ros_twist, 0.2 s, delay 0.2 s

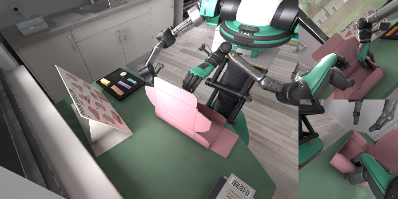R 501 -177 19, -1 0 -100, -8 100 0, 5, tips 15 36 124, 21 56 125, 4 57 125, -12 59 121, -28 54 109. L 436 -83 144, 36 -9 -93, -90 23 -37, 40, tips 15 -19 124, 21 -74 126, 4 -75 125, -13 -75 122, -28 -77 110. Base. Camera 940 192 643, -46 -53 -71, -69 72 -9

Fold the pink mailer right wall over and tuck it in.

right_twist: {linear: {x: 0.002, y: -0.069, z: 0.000}, angular: {x: 0.01, y: 0.04, z: -0.05}}
right_gripper: {position: 0.000}
right_thumb: {thumb_x: 0.000, thumb_y: 0.000, thumb_z: 0.000}
right_index: {index_x: 0.000, index_y: 0.000, index_z: 0.000}
right_middle: {middle_x: 0.000, middle_y: 0.000, middle_z: 0.000}
right_ring: {ring_x: 0.000, ring_y: 0.000, ring_z: 0.000}
right_little: {little_x: 0.000, little_y: 0.000, little_z: 0.000}
left_twist: {linear: {x: 0.016, y: 0.005, z: 0.017}, angular: {x: 0.01, y: 0.04, z: -0.14}}
left_gripper: {position: 0.040}
left_thumb: {thumb_x: 0.000, thumb_y: 0.000, thumb_z: 0.000}
left_index: {index_x: 0.000, index_y: 0.000, index_z: 0.000}
left_middle: {middle_x: 0.000, middle_y: 0.000, middle_z: 0.000}
left_ring: {ring_x: 0.000, ring_y: 0.000, ring_z: 0.000}
left_little: {little_x: 0.000, little_y: 0.000, little_z: 0.000}
cmd_vel: {linear: {x: 0.000, y: 0.000}, angular: {z: 0.00}}
